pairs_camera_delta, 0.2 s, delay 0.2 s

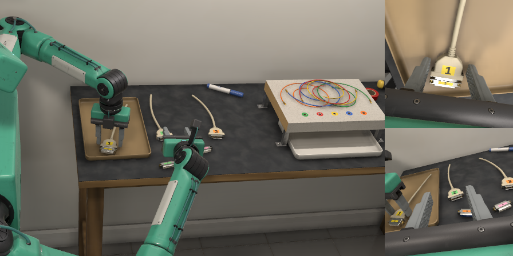R -47 11 1862, -21 -42 88, 97 2 24, 52. L -254 40 1974, -10 81 58, 99 13 0, 56. Camera 2055, 11 -80 -59

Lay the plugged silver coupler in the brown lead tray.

R: position x=+0 y=+0 z=+0 | L: position x=+5 y=-38 z=-28 rotation rx=+0.0 ry=+0.0 rz=+0.0
